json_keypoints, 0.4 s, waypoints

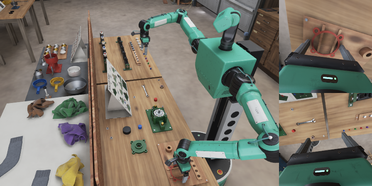R 436 -503 294, 0 0 -100, 0 -100 0, 110. L 458 448 27, 0 0 -100, 7 -100 0, 105. Base. Camera 818 1016 1083, -17 -76 -62, -98 22 1
{"right": {"points": [436.3, -503.2, 414.2, 436.1, -438.1, 294.3, 436.2, -568.1, 294.2]}, "left": {"points": [457.5, 447.8, 146.8, 462.1, 385.3, 26.9, 453.1, 510.1, 26.8]}, "base": [0.0, 0.0, 0.000]}

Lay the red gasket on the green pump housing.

{"right": {"points": [436.4, -503.1, 414.0, 436.3, -438.0, 294.1, 436.4, -568.0, 294.0]}, "left": {"points": [458.4, 447.7, 147.2, 461.9, 395.1, 27.2, 454.4, 500.3, 27.2]}}
